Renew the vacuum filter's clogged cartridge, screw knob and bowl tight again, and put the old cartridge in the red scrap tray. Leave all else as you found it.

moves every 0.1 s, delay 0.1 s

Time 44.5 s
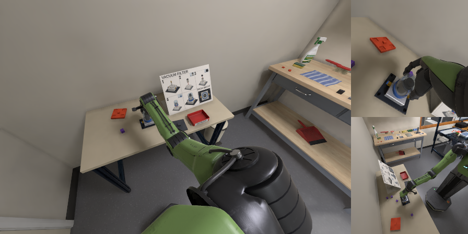C548 R449652394500600500458500591023t492520624i537572626m506544570r490541562e503615314 E462548

Rt503495501i496506500
Rt513494501i487509500
Rt521494501i479508500
Rt522495500i481505500
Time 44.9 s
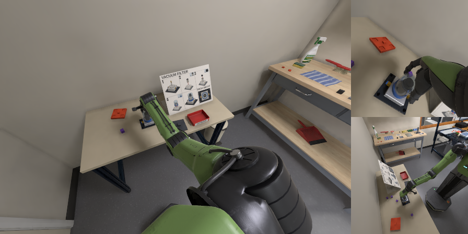C548 R449652394500600500458500591035t500513625i529580626m506544570r490541562e503615314 E462548

Rt513501499i489497500
Rt505512498i497487499
Rt501520497i501479497
Rt496520497i503479497
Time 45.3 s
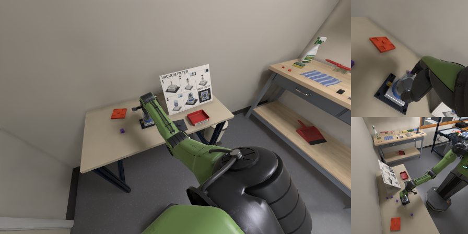C548 R449652394500600500458500591034t516513624i514579626m506544570r490541562e503615314 E462548

hold
Rt495520497i505480496
Rt495521496i506479495
Rt494523497i506479495
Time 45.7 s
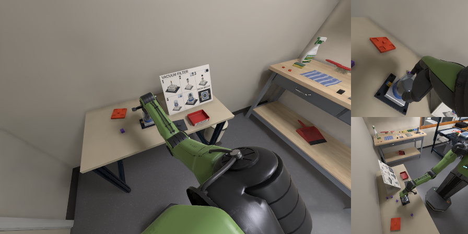C548 R449652394500600500458500591033t511513624i517577626m506544570r490541562e503615314 E462548

Rt495524497i505478495
Rt497525498i504478495
Rt499526498i502477495
Rt501525499i499477495
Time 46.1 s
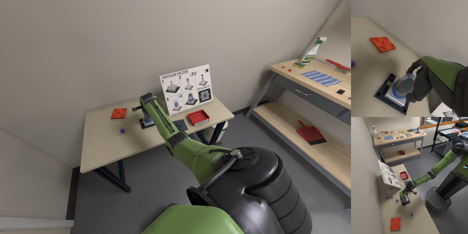C548 R449652394500600500458500591027t499518624i530574626m506544570r490541562e503615314 E462548

Rt507519501i496481497
Rt505511501i497489498
Rt499501500i501499499
Rt496497499i503502500
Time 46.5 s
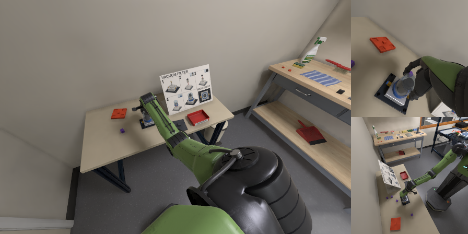C548 R449652394500600500458500591023t494520624i537572625m506544570r490541562e503615314 E462548

Rt499495500i498505500
Rt508492500i491508500
Rt517492501i483509500
Rt520494500i481506500
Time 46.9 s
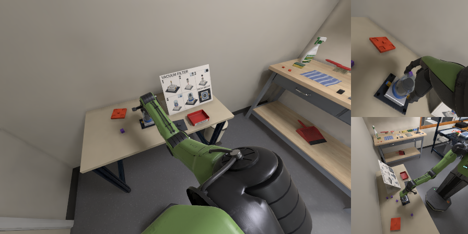C548 R449652394500600500458500591035t501512625i528580626m506544570r490541562e503615314 E462548

Rt498501500i502499500
Rt504500500i497501500m500499503r500499502
Rt506500500i495502500m500499505r500499504
Rr500499503
